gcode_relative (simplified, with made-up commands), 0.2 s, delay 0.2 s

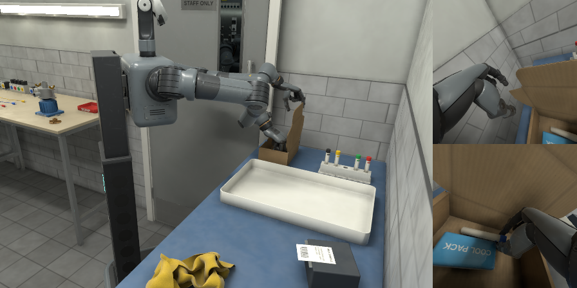R 622 -128 35, 18 -1 -98, 41 -91 9, 5, tips 18 30 123, 24 58 125, 6 45 63, -14 43 57. L 743 -30 224, 20 -17 -97, -96 18 -23, 33, tips 17 -12 124, 27 -80 125, 6 -44 75, -13 -40 66. Base. Camera -193 -1266 639, 36 85 -38, 92 -38 2

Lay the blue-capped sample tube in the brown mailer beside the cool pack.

T1 G91 G1 X0.0 Y0.0 Z0.0 A0.0 B0.0 C0.0 S0.0
T2 G91 G1 X6.7 Y-5.4 Z-2.2 A-0.1 B0.5 C0.6 S32.6
